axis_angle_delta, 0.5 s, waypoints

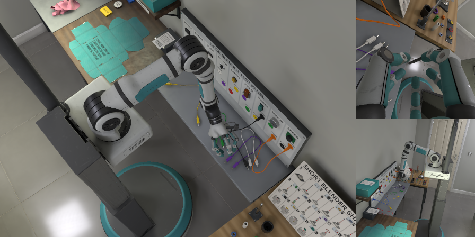R 416 -276 165, -23 -72 -66, -85 48 -23, 44, tips 0 -30 147, 29 -9 147, 18 24 146, -18 25 147, -29 -9 147. Base. Camera -69 -649 1692, 25 38 -89, 75 -66 -7

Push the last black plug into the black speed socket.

position: 0.6 -0.6 -9.7; rotation: 0.56 -0.29 -0.78 2.3; thumb: 0.0 0.0 0.0; index: 0.0 0.0 0.0; middle: 0.0 0.0 0.1; ring: 0.0 0.0 0.0; little: -0.1 0.0 0.0
base: 0.0 0.0 0.0
